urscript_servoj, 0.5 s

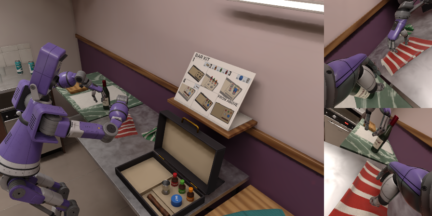R joints 90 15 -56 76 67 -70 -19, 585 48 65, 2 0 -100, 39 92 1, 56, tips 15 11 124, 21 82 126, 4 82 125, -12 83 121. L joints 85 68 -49 114 72 -68 18, 518 252 142, 2 -1 -100, -91 41 -2, 25, tips 15 -27 125, 21 -67 125, 4 -67 125, -13 -67 122. Torso joints 412. Base. Camera -170 -1491 1077, 51 71 -48, 81 -59 0
servoj([1.5684, 0.2587, -0.9794, 1.3347, 1.1748, -1.2218, -0.3329]) # right
rq_move(106) # right
set_thumb([0.015, 0.011, 0.124]) # right
set_index([0.021, 0.082, 0.126]) # right
set_middle([0.004, 0.082, 0.125]) # right
set_ring([-0.012, 0.083, 0.121]) # right
servoj([1.4848, 1.1873, -0.8496, 1.9969, 1.2613, -1.1808, 0.3124]) # left
rq_move(190) # left
set_thumb([0.015, -0.027, 0.125]) # left
set_index([0.021, -0.067, 0.125]) # left
set_middle([0.004, -0.067, 0.125]) # left
set_ring([-0.013, -0.067, 0.122]) # left
set_torso([0.412])
set_base([0.000, 0.000, 0.0000])

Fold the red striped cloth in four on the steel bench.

servoj([1.5976, 0.2151, -0.9766, 1.2332, 1.2296, -1.2434, -0.4397]) # right
servoj([1.5055, 1.1780, -0.8468, 1.9758, 1.2908, -1.2218, 0.2914]) # left
rq_move(189) # left
set_thumb([0.015, -0.027, 0.124]) # left
set_ring([-0.013, -0.066, 0.122]) # left
set_base([0.000, 0.000, 0.0001])
